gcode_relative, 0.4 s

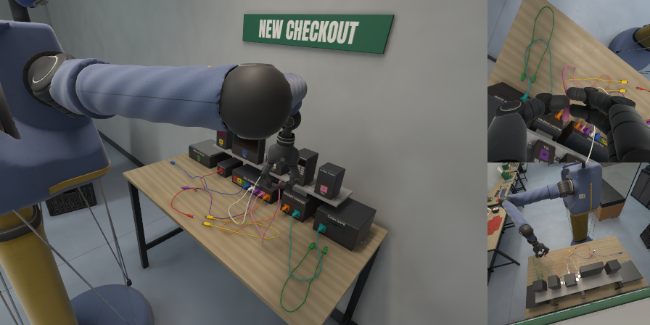R 565 -623 287, 0 2 -100, -46 89 2, 0, tips 0 -13 158, 15 6 159, -15 12 160. Base. Camera -146 -1050 787, 68 58 -45, 67 -74 6

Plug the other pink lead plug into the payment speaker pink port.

G91 G1 X78.1 Y-45.2 Z-44.5 A0.0 B-0.4 C-8.6 S0.0
